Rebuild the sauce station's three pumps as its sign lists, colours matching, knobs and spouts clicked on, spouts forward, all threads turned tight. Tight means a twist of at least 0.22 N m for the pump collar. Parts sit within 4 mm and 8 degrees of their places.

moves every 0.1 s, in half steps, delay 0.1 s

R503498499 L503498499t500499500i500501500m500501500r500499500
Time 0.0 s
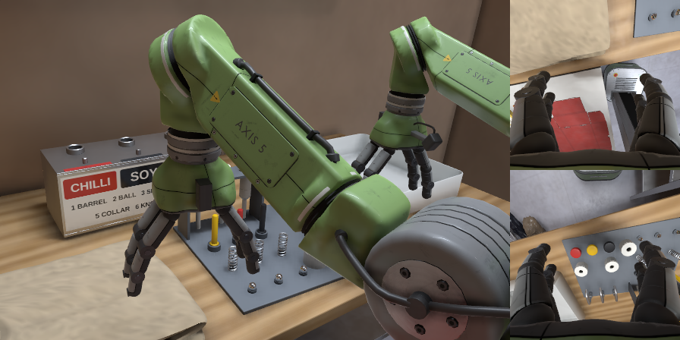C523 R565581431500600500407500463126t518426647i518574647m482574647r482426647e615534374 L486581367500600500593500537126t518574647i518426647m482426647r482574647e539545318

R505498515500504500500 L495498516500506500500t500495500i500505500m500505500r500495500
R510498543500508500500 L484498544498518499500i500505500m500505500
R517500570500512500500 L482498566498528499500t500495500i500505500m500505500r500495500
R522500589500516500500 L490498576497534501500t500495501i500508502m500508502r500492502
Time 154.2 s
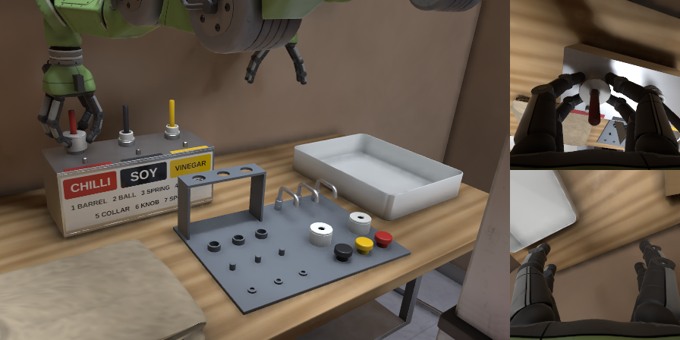C523 R519558557500600500402500479126t518426647i518574647m482574647r482426647e560488491 L412578470500600500575500566028t519522646i518478646m482477646r482523646e468503417

L503498497500616500500
L503496497503616500500
L503496497503614500500
L503498497500614500500
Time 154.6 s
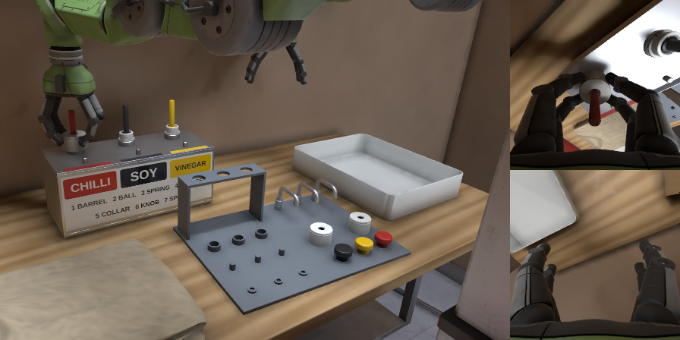C523 R519558557500600500402500479126t518426647i518574647m482574647r482426647e560488491 L412578470500600500600500499028t519522646i518478646m482478646r482523646e468506416

L503498497499616501500
L503496497500616500500
L503496497500616500500
L503498497501614501500
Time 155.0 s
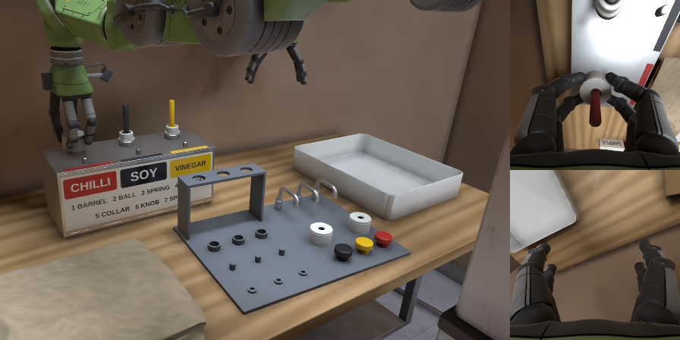C523 R519558557500600500402500479126t518426647i518574647m482574647r482426647e560488491 L412578470500600500559500419028t519522646i518478646m482478646r482523646e468509416

L503496497501616501500
L503496497500616500500
L503498497500616500500
L503498497500614500500
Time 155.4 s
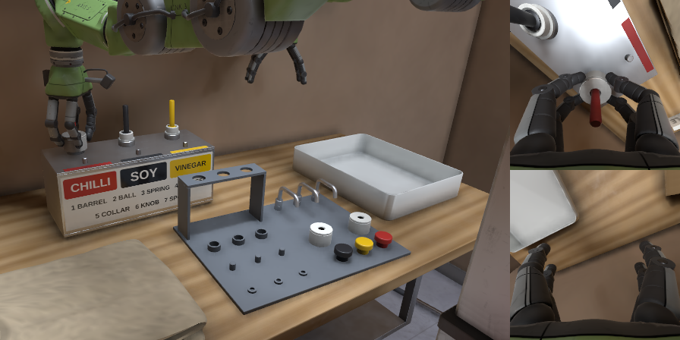C523 R519558557500600500402500479126t518426647i518574647m482574647r482426647e560488491 L412578470500600500490500400028t519522646i518478646m482478646r482523646e468512416

L503496497500614500500
L503496497500616500500
L501498499501616501500
L501498499501616501500
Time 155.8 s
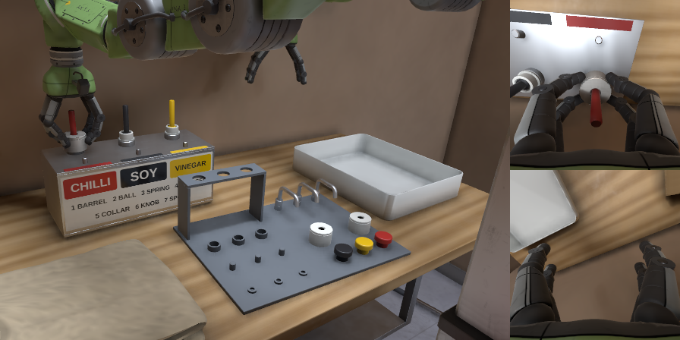C523 R519558557500600500402500479126t518426647i518574647m482574647r482426647e560488491 L412578470500600500421500439028t519522646i518478646m482478646r482523646e468514416

L503496497500616500500
L501496499500614500500
L503498500500614500500
L504496499500616500500
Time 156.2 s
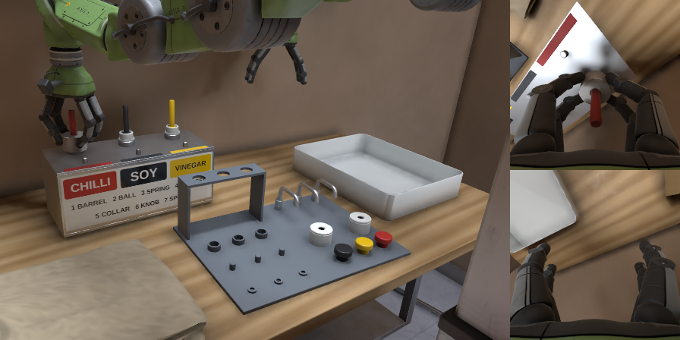C523 R519558557500600500402500479126t518426647i518574647m482574647r482426647e560488491 L412578470500600500404500528028t519522645i518478646m482478646r482523646e468515416

L504496499500616500500
L504498499503608500500t499496499i500508498m500508498r500490498
L504496499503572500500t500499499i500503499m500503499r500497499
L504496499500534500500t500501500i500499500m500499500r500501500
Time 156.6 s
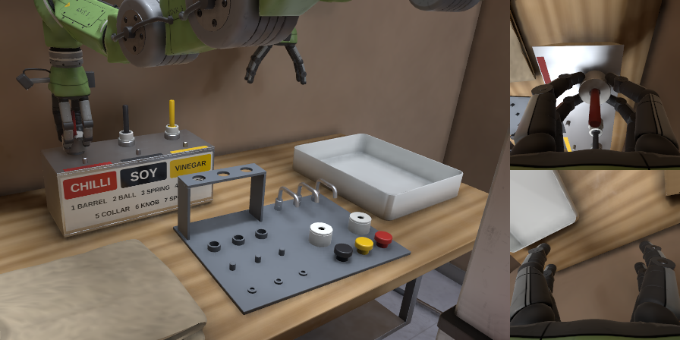C523 R519558557500600500402500479126t518426647i518574647m482574647r482426647e560488491 L412578470500600500446501584028t519521645i518478646m482478646r482523646e468516416

Lt500501500i500499500r500501500
Lt500502500i500499500m500499500r500502500
Lt500503500i500499500m500498500r500503500
Lt500504500i500497500m500497500r500503500
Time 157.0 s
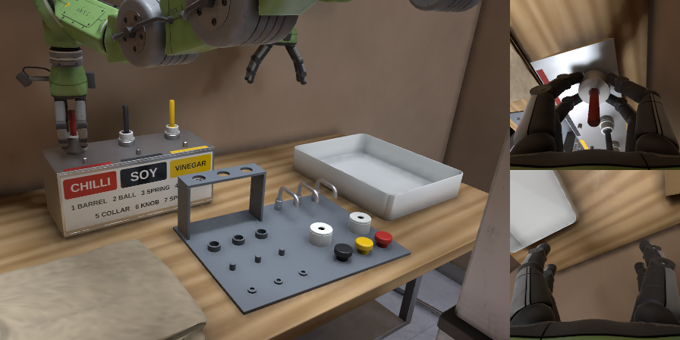C523 R519558557500600500402500479126t518426647i518574647m482574647r482426647e560488491 L412578470500600500468500595032t519523645i518475646m482475646r482524646e468516416

L504498496
L504498496500492500500
L504498496500454500500i500498500m500499500r500501500
L504498496500412500500t500502501m500499500r500502500
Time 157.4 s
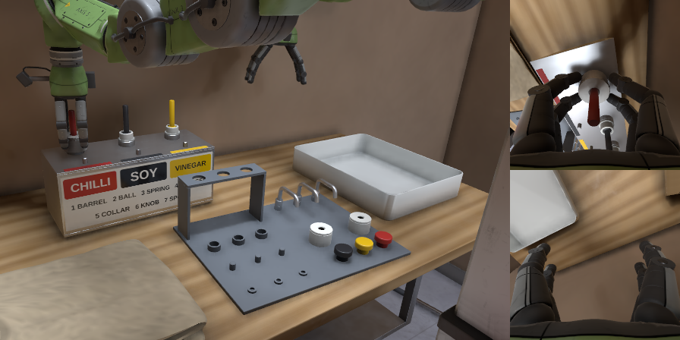C523 R519558557500600500402500479126t518426647i518574647m482574647r482426647e560488491 L412578470500600500466500594039t519527646i518472646m482473646r482527646e468516416

L504498496500390500500m500498500
L503498497500386500500
L503498497500386500500
L503498497500386500500
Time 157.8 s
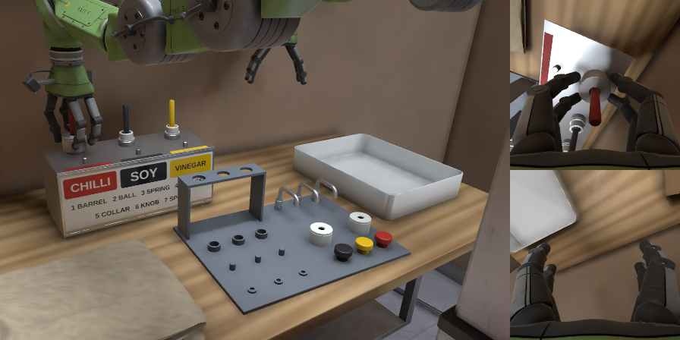C523 R519558557500600500402500479126t518426647i518574647m482574647r482426647e560488491 L412578470500600500413500549042t519529646i518471646m482471646r482529646e468515416

L504498496500386500500
L504496496500384500500
L504496496500384500500
L503498497500384500500e497486503
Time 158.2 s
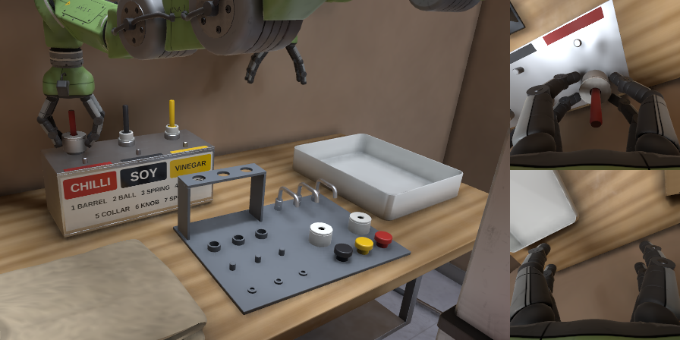C523 R519558557500600500402500479126t518426647i518574647m482574647r482426647e560488491 L412578470500600500405500470042t519529646i518471646m482471646r482529646e468513416

L503498497500386500500
L503498497500386500500
L503496497500384500500
L504498496500384500500
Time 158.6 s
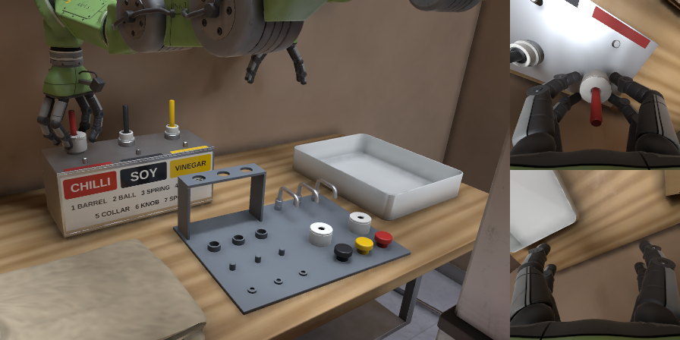C523 R519558557500600500402500479126t518426647i518574647m482574647r482426647e560488491 L412578470500600500458500409042t519529646i518471646m482471646r482529646e468511416

L504496496500384500500e496484504
L504498496500386500500
L503498497500386500500e497494503
L503498497500386500500
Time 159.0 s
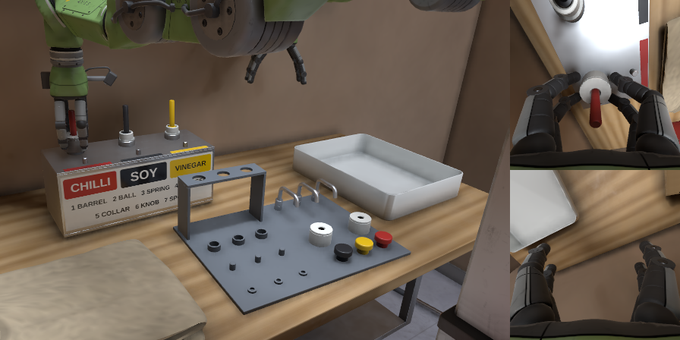C523 R519558557500600500402500479126t518426647i518574647m482574647r482426647e560488491 L412578470500600500539500408042t519529646i518471646m482471646r482529646e468508416

L504498496500384500500
L503496497500384500500
L504496496500384500500
L504496496501384501500
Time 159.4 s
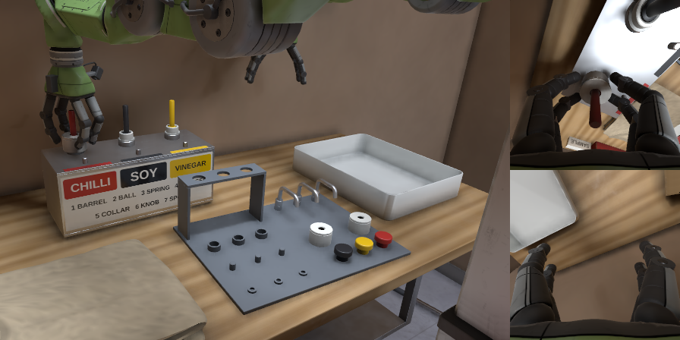C523 R519558557500600500402500479126t518426647i518574647m482574647r482426647e560488491 L412578470500600500594500466042t519529646i518471646m482471646r482529646e468505417

L504498496501386501500
L504498496500386500500
L503496497500386500500
L503498497500386500500t500498500i500502500m500502500r500498500
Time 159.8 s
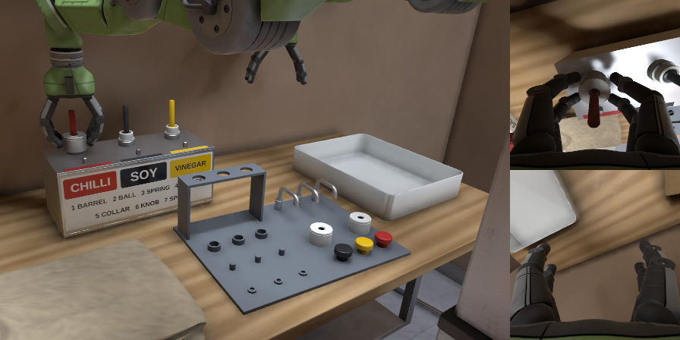C523 R519558557500600500402500479126t518426647i518574647m482574647r482426647e560488491 L412578470500600500588500547042t519529646i518471646m482471646r482529646e467500417

L503498497500384500500t500492500i500508500m500508500r500493500
L503496497500392500500t500497500i500502500m500502500r500498500
L504498496500430500500t500496499i500507499m500507499r500494499
Lt500494498i500511497m500512497r500490497
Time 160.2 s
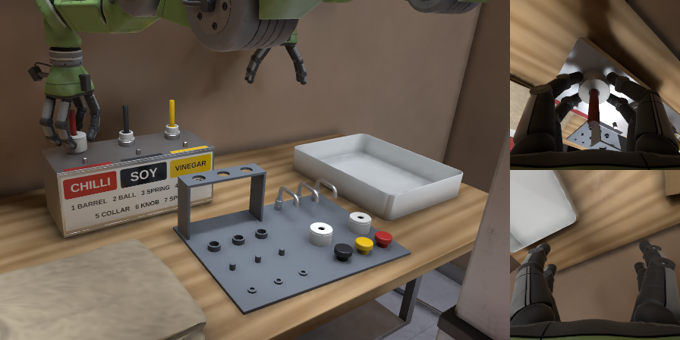C523 R519558557500600500402500479126t518426647i518574647m482574647r482426647e560488491 L412578470500600500527500596032t519524646i518475646m482474647r482525646e467499417

Lt500492497i500513496m500514496r500487496
Lt500495498i500509497m500510497r500490497
Lr500491498
hold
Re499498501 L504496499500506500500t499495499i500509497m500510497r500490497e500512503
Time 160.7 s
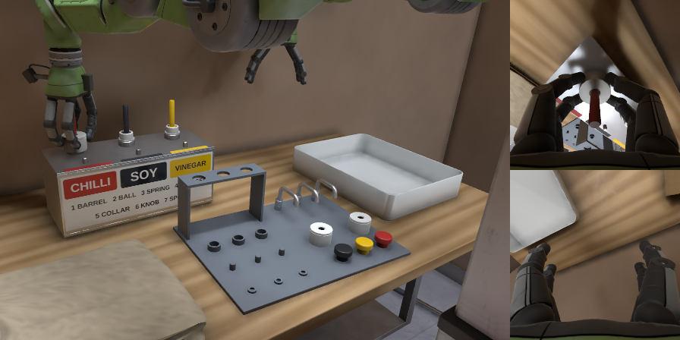C523 R519558557500600500402500479126t518426647i518574647m482574647r482426647e560488491 L412578470500600500516500599028t519522645i518478646m482477646r482523645e467499417

L504496499501544501500
L504496499501588501500i500510497m500511497r500489497
L503496497500612500500t500494499
L503498497500616500500
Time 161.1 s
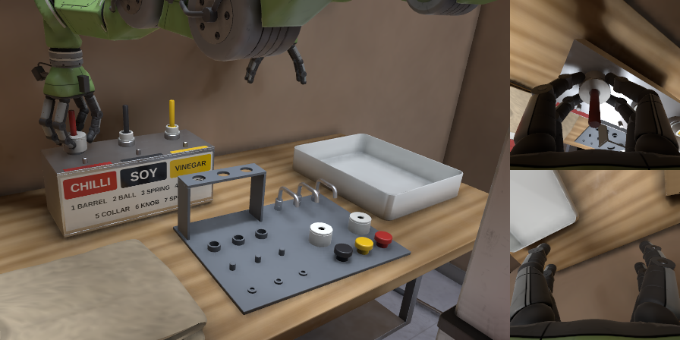C523 R519558557500600500402500479126t518426647i518574647m482574647r482426647e560488491 L412578470500600500554500584028t518521646i518478646m482477646r482523645e468503417

L503498497500614500500t500494498
L504498496501614501500
L503498497501616501500
L503498497500616500500
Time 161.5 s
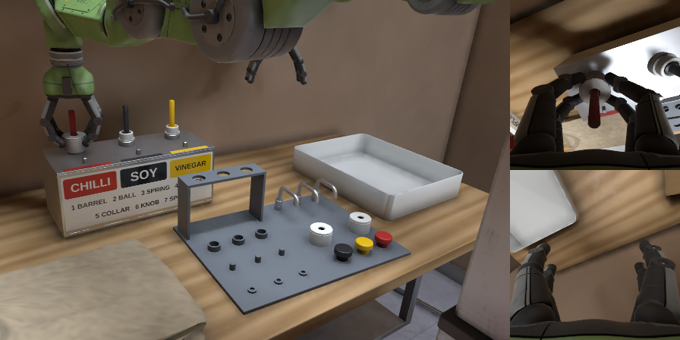C523 R519558557500600500402500479126t518426647i518574647m482574647r482426647e560488491 L412579470500600500599500517027t519521646i518478646m482477646r482523646e468507416

L503496497500614500500
L503498497500614500500
L503498497500616500500
L503498497500616500500
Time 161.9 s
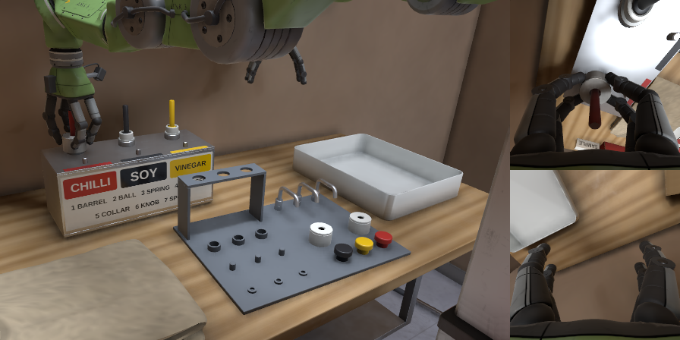C523 R519558557500600500402500479126t518426647i518574647m482574647r482426647e560488491 L412579470500600500579500439027t519522646i518478646m482478646r482523646e468510416

L503498497501616501500
L503498497501616501500
L503498497500616500500
L503498497500616500500
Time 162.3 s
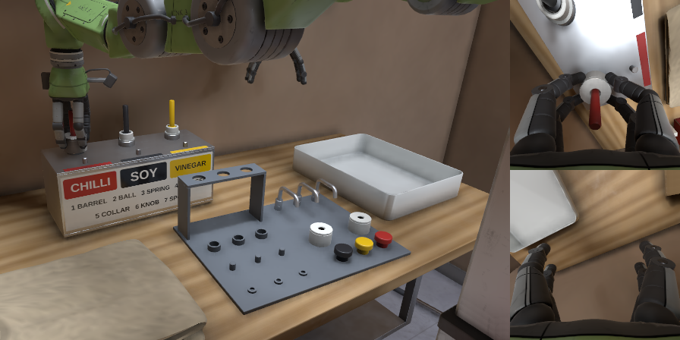C523 R519558557500600500402500479126t518426647i518574647m482574647r482426647e560488491 L412579470500600500508500400027t519522646i518478646m482478646r482523646e468513416

L503498497500614500500
L503498497500614500500
L501498499500616500500
L501498499500616500500
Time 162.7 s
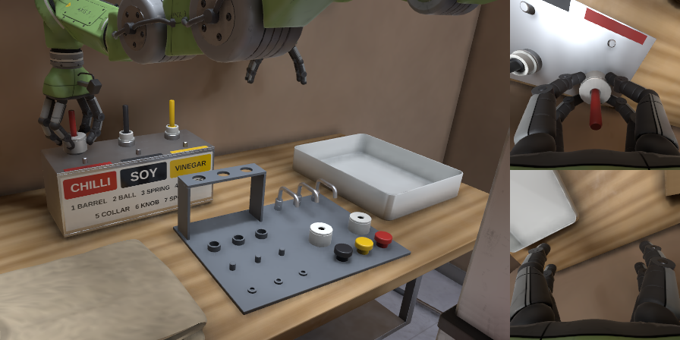C523 R519558557500600500402500479126t518426647i518574647m482574647r482426647e560488491 L412579470500600500433500426027t519522646i518478646m482478646r482523646e468515416

L501496499500616500500
L501498499501616499500
L501498499501616499500
L504496499501614501500
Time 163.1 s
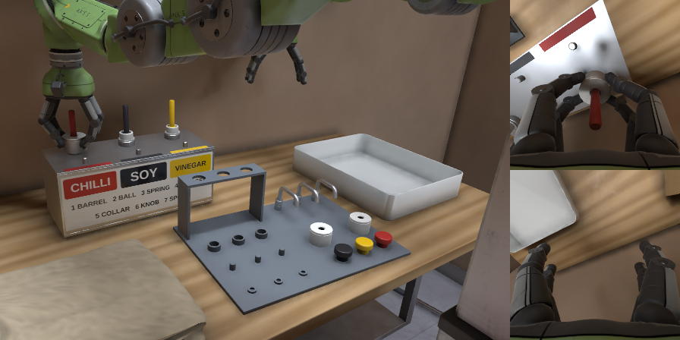C523 R519558557500600500402500479126t518426647i518574647m482574647r482426647e560488491 L412579470500600500400500490027t519521646i518478646m482478646r482523646e468516416

L504498499501616501500
L504498499500616500500
L504496499500616500500
L504496499500608500500t500496499i500508498m500508498r500492498
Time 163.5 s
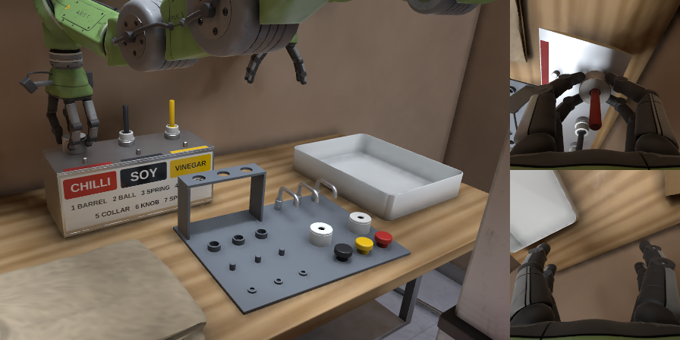C523 R519558557500600500402500479126t518426647i518574647m482574647r482426647e560488491 L412579470500600500433500574027t519521645i518478646m482477646r482523646e468518416

L504498499501572501500t500499499i500503499m500503499r500497499
L504496499501534501500t500501500i500499500m500499500r500501500
Lt500502500i500499500m500499500
Lt500502500i500499500m500499500r500502500
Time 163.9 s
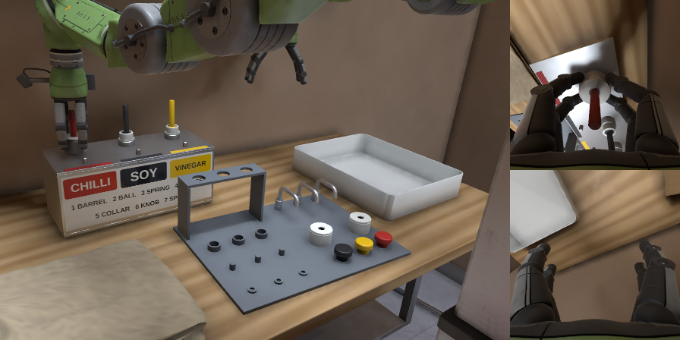C523 R519558557500600500402500479126t518426647i518574647m482574647r482426647e560488491 L412579470500600500470500595029t519522645i518477646m482476646r482523646e468519416

Lt500503500i500498500m500498500r500502500
Lt500504500i500497500m500497500r500504500
Lt500503500i500497500m500496500r500503500
L504498496500492500500
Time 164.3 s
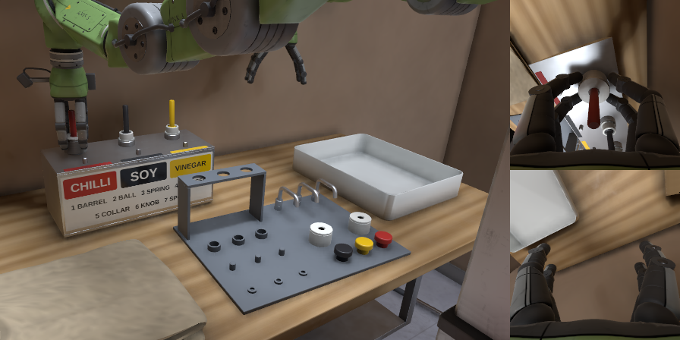C523 R519558557500600500402500479126t518426647i518574647m482574647r482426647e560488491 L412579470500600500471500596037t519526646i518473646m482473646r482526646e468519416

L504498496500454500500m500499500
L503498497500412500500t500501500r500501500
L503498497500390500500t499502501i500499500
L503498497500384500500m500499500r500501501
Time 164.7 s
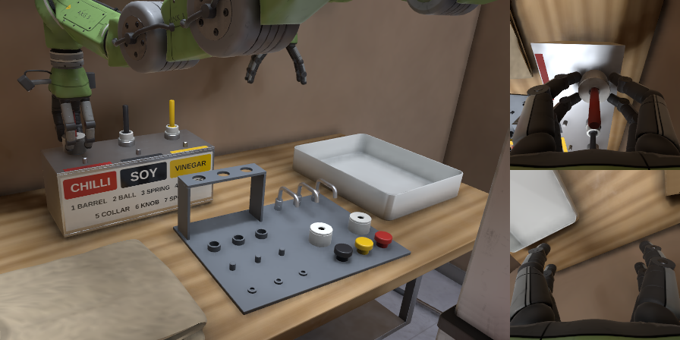C523 R519558557500600500402500479126t518426647i518574647m482574647r482426647e560488491 L412579470500600500435500576039t519527646i518472646m482471646r482528646e468518416

L504498496500384500500i500499500r500501501
L504498496500384500500
L504498496500386500500
L503496497500386500500
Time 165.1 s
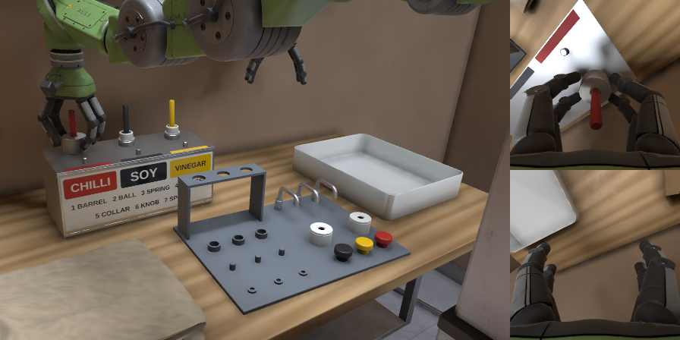C523 R519558557500600500402500479126t518426647i518574647m482574647r482426647e560488491 L412579470500600500401500513042t518529646i518471646m482470646r482529647e468516416

L503498497501384499500
L503498497501384499500e496486504
L503498497500384500500
L504496496500386500500
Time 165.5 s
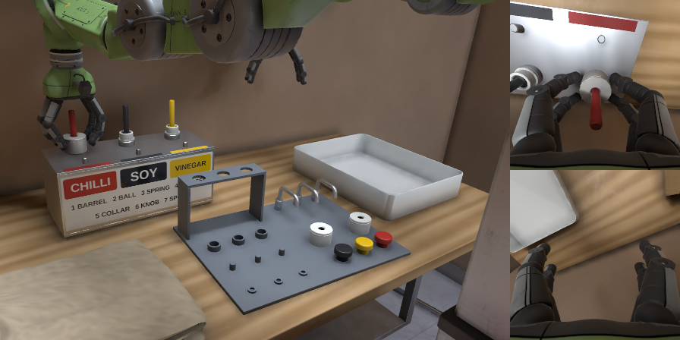C523 R519558557500600500402500479126t518426647i518574647m482574647r482426647e560488491 L412579470500600500423500436042t518529646i518471646m482470646r482529647e468514416

L504496496500386500500
L504498496500384500500
L503496497500384500500e494482505
L503498497500386500500
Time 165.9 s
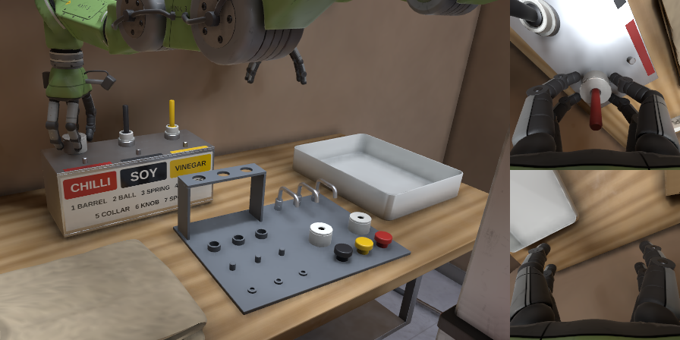C523 R519558557500600500402500479126t518426647i518574647m482574647r482426647e560488491 L412579470500600500496500400042t518529646i518471646m482470646r482529647e468511416

L503498497500386500500e497488503
L504498496500386500500e496494504
L504498496500386500500e496498504
L503498497500384500500e497498503
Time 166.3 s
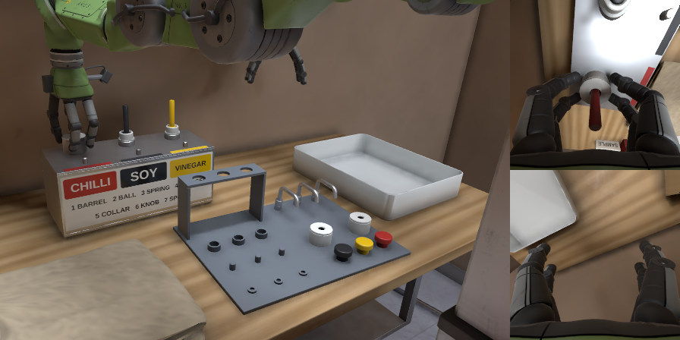C523 R519558557500600500402500479126t518426647i518574647m482574647r482426647e560488491 L412579470500600500577500437042t518529646i518471646m482470646r482529647e468509416

L503498497500384500500
L504498496500386500500
L503496497500386500500
L503496497500384500500
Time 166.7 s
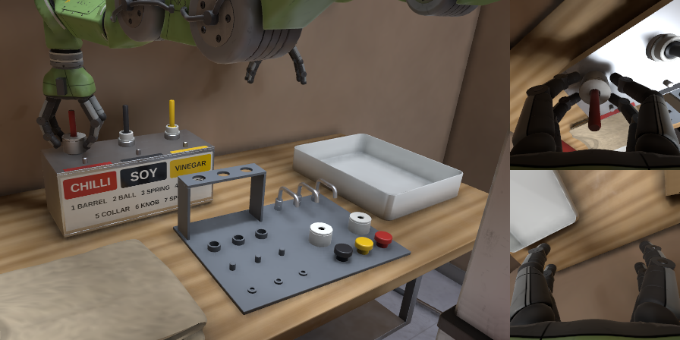C523 R519558557500600500402500479126t518426647i518574647m482574647r482426647e560488491 L412579470500600500600500504042t518529646i518471646m482470646r482529647e468507417

L503496497501384501500
L504498496500386500500t500497500i500502500m500503500r500497500
L504498496500386500500t500492500i500508500m500508500r500491500
L504496496500392500500t500497500i500502500m500502500r500498500
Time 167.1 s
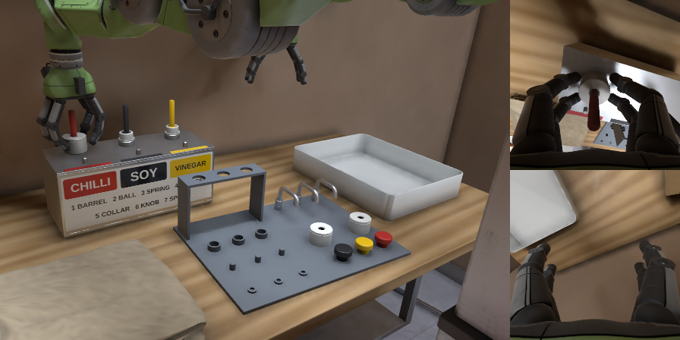C523 R519558557500600500402500479126t518426647i518574647m482574647r482426647e560488491 L412579470501600500556500583039t518527646i518472646m482472646r482528647e467502417

L504498496500430500500t500496499i500507499m500507499r500493498
Lt500494498i500510497m500510497r500490496
Lm500511497
Lt500496499i500506498m500507498r500493498
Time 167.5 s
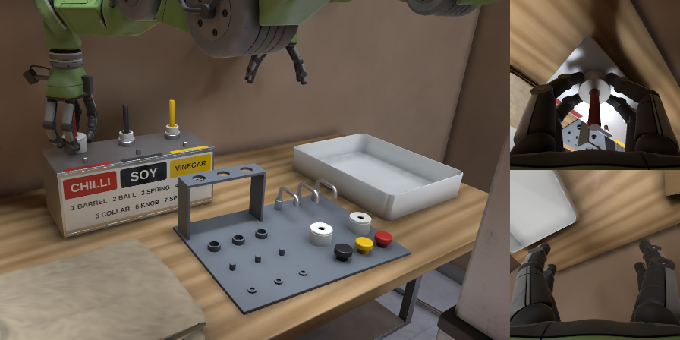C523 R519558557500600500402500479126t518426647i518574647m482574647r482426647e560488491 L412579470500600500519500598029t518522646i518477646m482476646r482522646e467501417

Lm500507498
Li500506498m500508498
Li500507498r500493498
Lt500496499r500492498
L503496497500524500500i500508498
L503496497500568500500m500509498
L504496496501600501500t500495498m500510497r500491497
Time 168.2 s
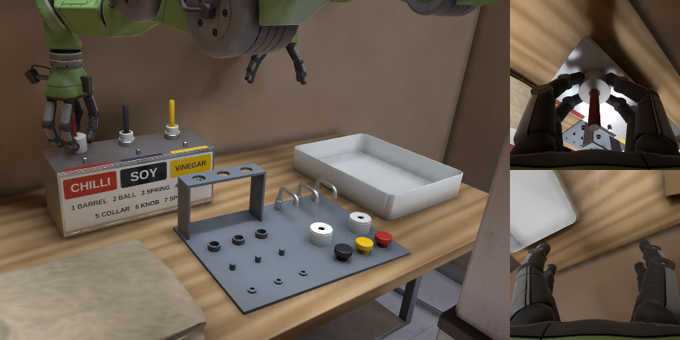C523 R519558557500600500402500479126t518426647i518574647m482574647r482426647e560488491 L412579470501600500531500595029t518522646i518477646m482476646r482522646e467501417

L504498496501614501500t500494498i500510497m500511497r500489497
L503498497500616500500
L503496497500616500500
L503496497500616500500
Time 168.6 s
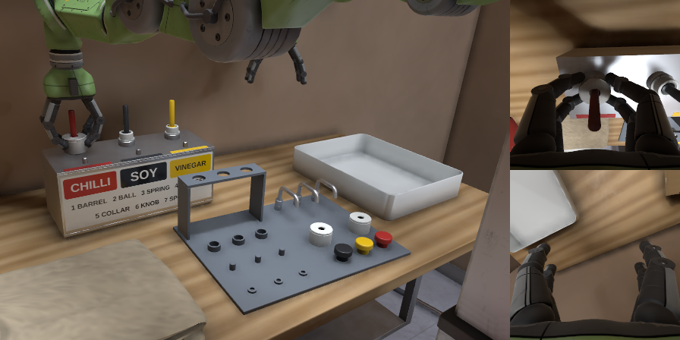C523 R519558557500600500402500479126t518426647i518574647m482574647r482426647e560488491 L412579470500600500590500544028t519522646i518478646m482477646r482522646e468505417

L503498497501616501500
L503496497501616501500
L503496497500614500500
L503498497500614500500
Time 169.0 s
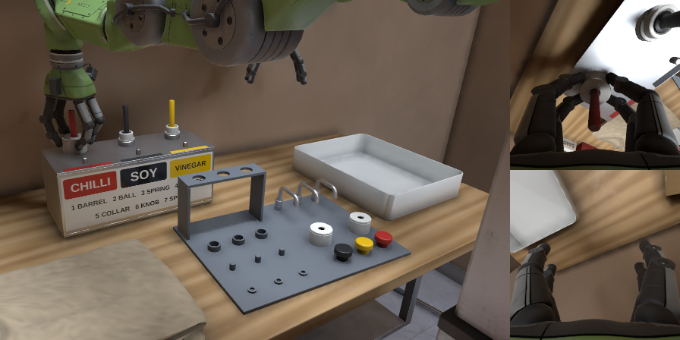C523 R519558557500600500402500479126t518426647i518574647m482574647r482426647e560488491 L412579470500600500593500463028t519522646i518478646m482477646r482523646e468509416

L503498497500616500500
L503496497500616500500
L503498497500616500500
L503498497501616501500
